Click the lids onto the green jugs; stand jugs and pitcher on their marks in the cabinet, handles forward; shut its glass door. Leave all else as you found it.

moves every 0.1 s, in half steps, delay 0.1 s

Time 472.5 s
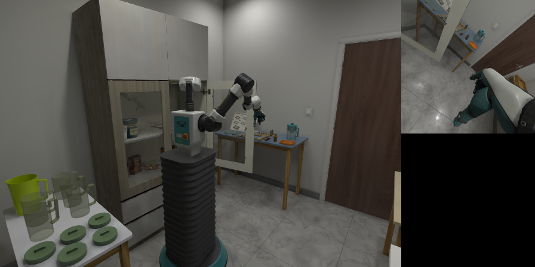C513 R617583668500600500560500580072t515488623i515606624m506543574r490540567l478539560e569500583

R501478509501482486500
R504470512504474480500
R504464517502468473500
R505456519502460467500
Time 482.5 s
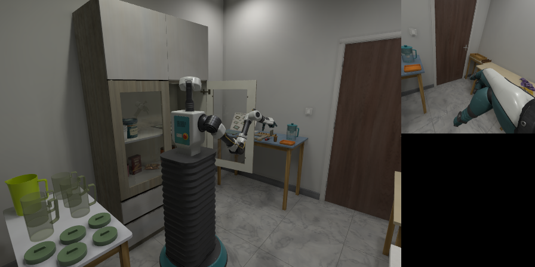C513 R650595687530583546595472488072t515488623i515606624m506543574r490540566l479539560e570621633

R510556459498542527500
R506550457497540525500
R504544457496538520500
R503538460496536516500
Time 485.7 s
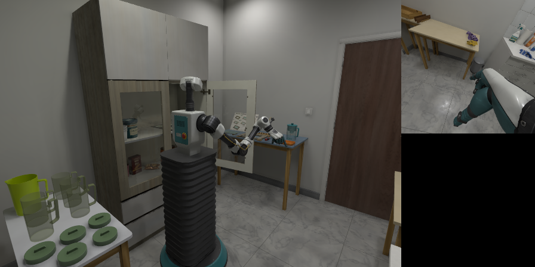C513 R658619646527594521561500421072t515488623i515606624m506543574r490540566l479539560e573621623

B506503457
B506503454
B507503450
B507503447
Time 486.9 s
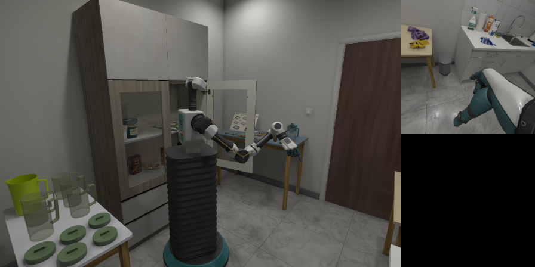C513 R653619568534594506515500401072t515488623i515606624m506543574r490540566l479539560e568621590

B510505422
B511505420
B511505418
B512505416
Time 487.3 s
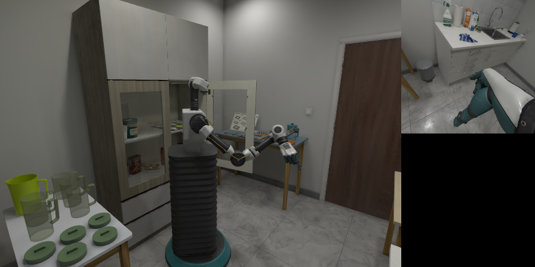C513 R638619535535594498492500400072t515488623i515606624m506543574r490540566l479539560e561621576

B512505416
B512505414
B512505412
B512505411
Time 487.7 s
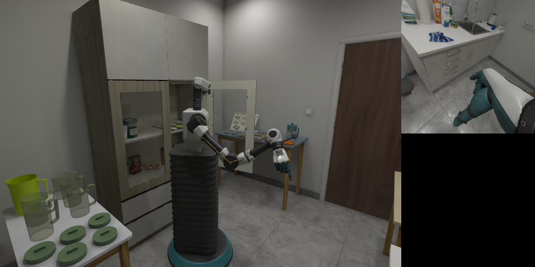C513 R615619504533594489468500405072t515488623i515606624m506543574r490540566l479539560e549621563

B512505410
B512505410
B512506408
B512506409
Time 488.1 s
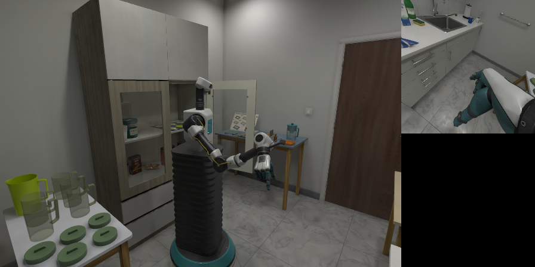C513 R581619479529594481444500417072t515488623i515606624m506543574r490540566l479539560e534621553

B512506410
B512505410
B512505410
B513505409
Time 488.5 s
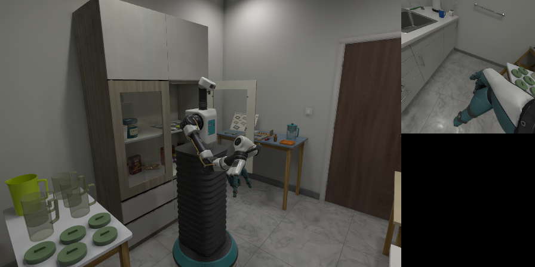C513 R542619464523594474424500435072t515488623i515606624m506543574r490540566l479539560e517621548

B513506410
B512506412
B512505412
B512505414
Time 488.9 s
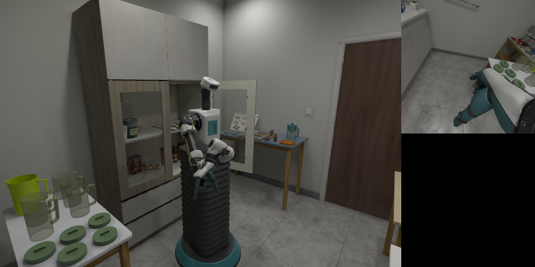C513 R502619459515594469410500457072t515488623i515606624m506543574r490540566l479539560e498621547

B511505414
B511505417
B511505418
B511505420
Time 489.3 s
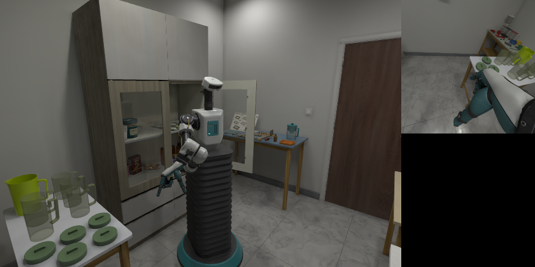C513 R463619464507594466402500480072t515488623i515606624m506543574r490540566l479539560e481621550

B510505422
B510505424
B510504426
B510504428
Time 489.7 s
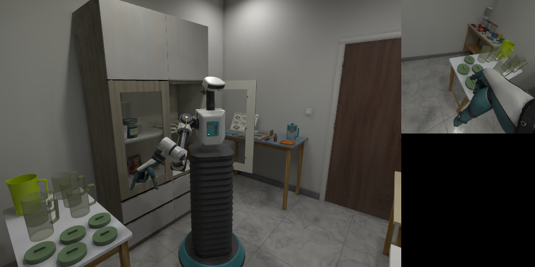C513 R430619477499594465400500503072t515488623i515606624m506543574r490540566l479539560e467621557

B509504432
B509505434
B509504438
B508504440
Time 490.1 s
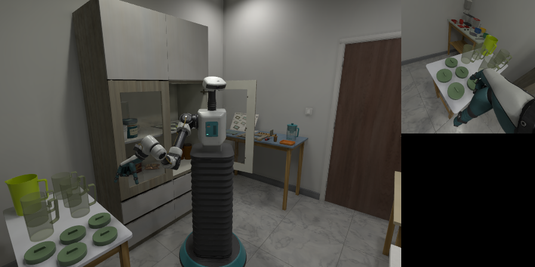C513 R404619495492594466403500523072t515488623i515606624m506543574r490540566l479539560e456621566

B507503444
B507503447
B507503450
B506503454
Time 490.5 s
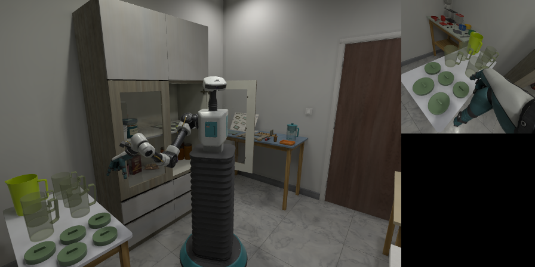C513 R385619513487594468408500538072t515488623i515606624m506543574r490540566l479539560e448621574

B506503457
B505503460
B505503464
B504502469
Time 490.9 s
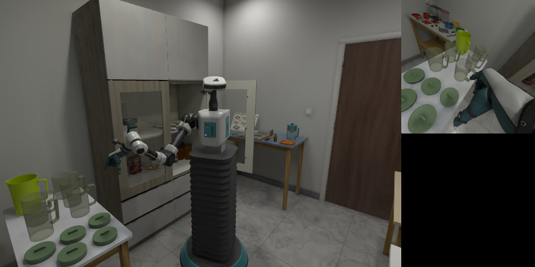C513 R373619528483594470413500549072t515488623i515606624m506543574r490540566l479539560e443621582

B504502473
B503502476
B503501480
B502501484
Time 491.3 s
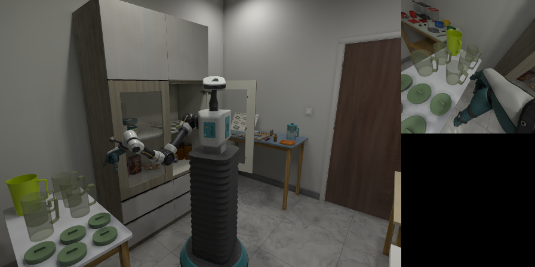C513 R367619539481594471417500556072t515488623i515606624m506543574r490540566l479539560e441621587

B502501488
B501501492
hold
hold
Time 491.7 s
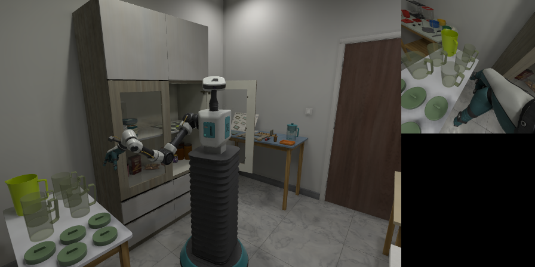C513 R365619543480594472419500559072t515488623i515606624m506543574r490540566l479539560e440621589

hold
hold
R502502501
R502514501e497518501
R504532501e496536500
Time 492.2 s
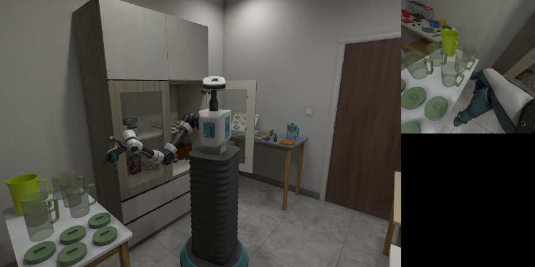C513 R365620543480594472419500559072t515488623i515606624m506543574r490540566l479539560e440621590

R504548501e497552501
R503552499e497552501
R503546499500500500500e496548500
R504538501e494546498
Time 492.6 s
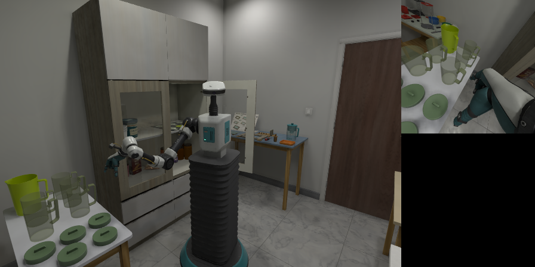C513 R365631543480594472419500559072t515488623i515606624m506543574r490540566l479539560e440630590

R504534501e494546498
R504536501e494546498
R502538501e494546500
R502536501e494546500
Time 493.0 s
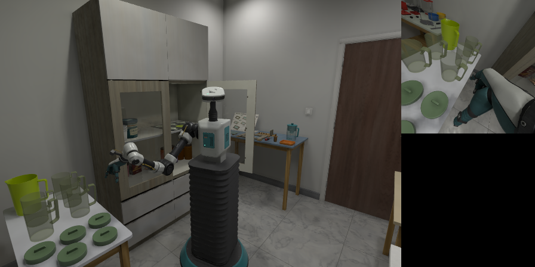C513 R365640543480594472419500559072t515488623i515606624m506543574r490540566l479539560e439640589

R502536501e493546497
R504526501e491544494
R504512501e491532494
hold
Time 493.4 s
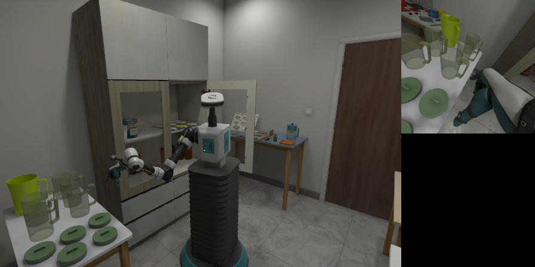C513 R365647543480594472419500559072t515488623i515606624m506543574r490540566l479539560e438650589

hold
hold
hold
R502500501
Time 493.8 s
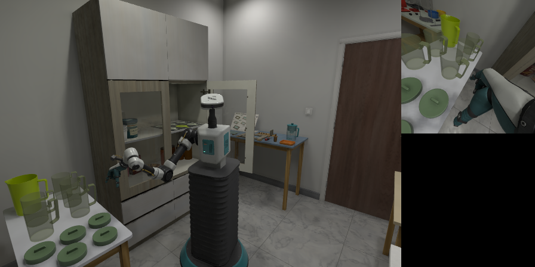C513 R365647543480594472419500559072t515488623i515606624m506543574r490540566l479539560e437652588

R502488501t500510502i500490502
R502466501t500512501i500489501
R503462486500504500500t500514501i500486501
R503486454503512497500t500511500i500489500
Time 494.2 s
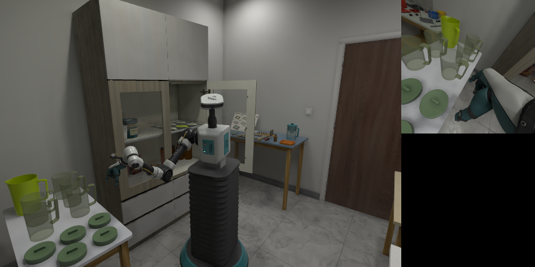C513 R365643543480594472419500559056t515498625i515595625m506543574r490540566l479539560e437650587

R502520423507518494500t500511500i500488500
R504542413509520493500t500511500i500489500
R504546424509518495500t500510500i500488500
R502536447505512498500t500510500i500488500
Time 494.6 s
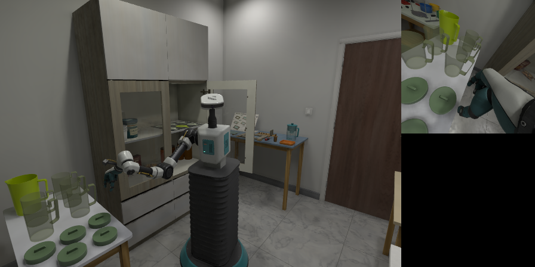C513 R365648528481596479427500568035t515512625i515580626m506543574r490540566l479539560e440641575

R501520470503508499500t500509500i500488500
R503508488t500509500i500495500
Rt500501499i500496499
Rt501516496i502481495m500500498r500500498l500500498
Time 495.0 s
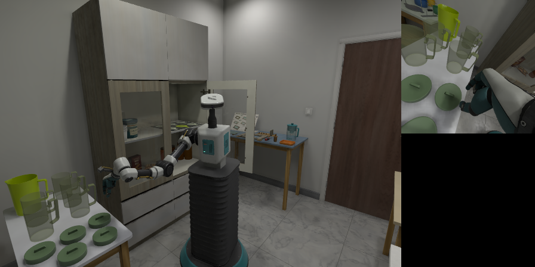C513 R364653522481597482431500572018t515523625i516568626m506543574r490540566l479539560e442634569

Rt500503499i500497499m500501500r499500500l501500500
Rt501517496i502487496m500500499r500500498l501500499
Rt499497502i498509503m500500501r500500501l500500501
R501496503t500504500i500497500m500500499r500500499l500500499
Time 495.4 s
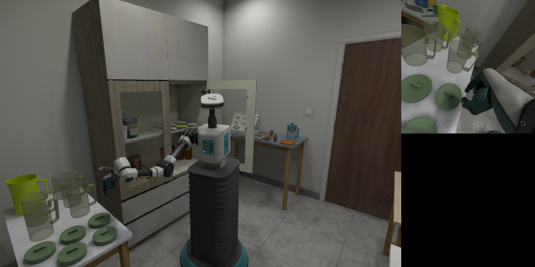C513 R365653522481597482430500572000t516535622i517556622m506544573r490540565l479539559e442634569

Rt499492502i498509502m500500501r500500501l500500501
Ri499506501
hold
hold
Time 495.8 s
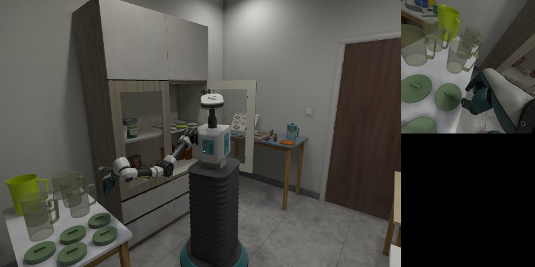C513 R364653522481597482430500572011t515528624i515565625m506544574r490540566l479539560e441634569

hold
B505505500
B514513499
B524523499
R506500490 B533530499
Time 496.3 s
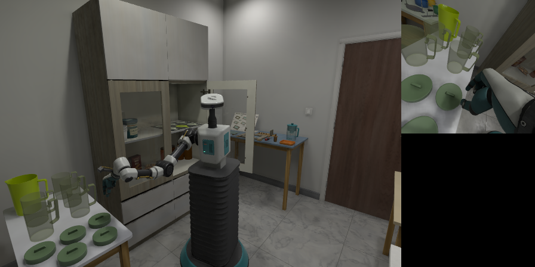C513 R365652521481597482431500572013t515527624i515566626m506544574r490540566l479539560e442634566

B538535500
B540537499
B537535499
B531529499
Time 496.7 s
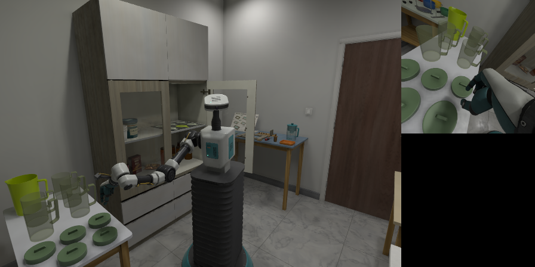C513 R371653499481597482431500572013t515527624i515566626m506544574r490540566l479539560e448634546

B523521500
B513512500
hold
hold
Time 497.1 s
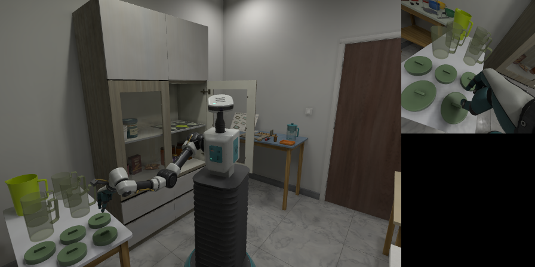C513 R374653486481597483431499572013t515527624i515566626m506544574r490540566l479539560e451635533

hold
hold
hold
hold
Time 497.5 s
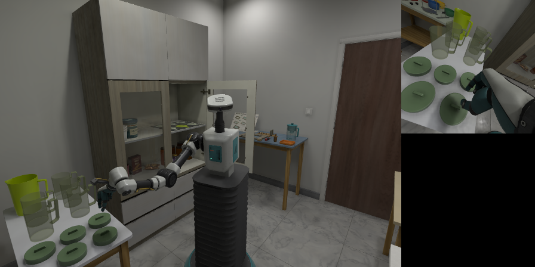C513 R373653488481597482431500572013t515527624i515566626m506544574r490540566l479539560e451635533

hold
hold
hold
hold
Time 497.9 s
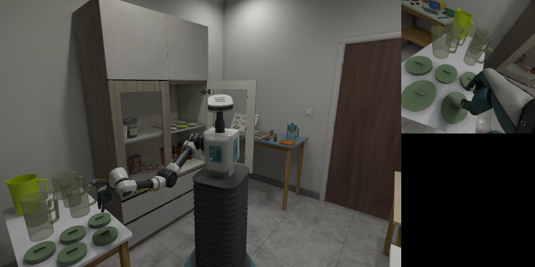C513 R374653487481597482431500572013t515527624i515566626m506544574r490540566l479539560e451634533

R504516501
R504540501500498500500
R503570503500496500500
R502586505500496500500
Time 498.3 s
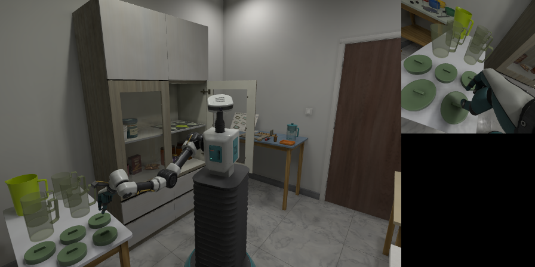C513 R374657487481597482430500572013t515527624i515566626m506544574r490540566l479539560e452636534

R504596506
R503590503
R504576501500498500500
R504556501
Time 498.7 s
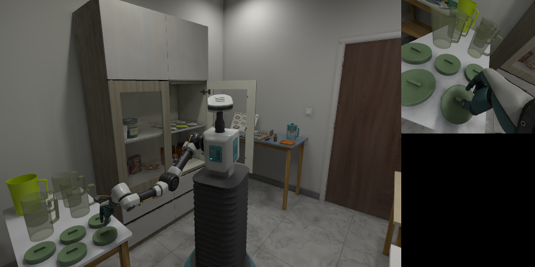C513 R374676487482597482429500571013t515527624i515566626m506544574r490540566l479539560e454643538

R504538501
R504530501
R502516501
hold
